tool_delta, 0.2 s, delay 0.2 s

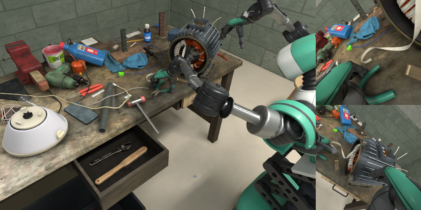R 347 527 1080, 0 100 0, -65 0 76, 96, tips 15 -12 123, 21 106 124, 4 106 125, -13 107 122, -28 104 102. L 36 765 1045, -1 100 1, 78 1 -62, 88, tips 15 4 124, 21 -100 126, 4 -98 125, -12 -98 122, -28 -100 105. Camera 906, 0 65 76, 100 -1 0

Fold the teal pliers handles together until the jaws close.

R500500500 L500500501500500500491t500492500i500496499m500507500r500508500l500501500
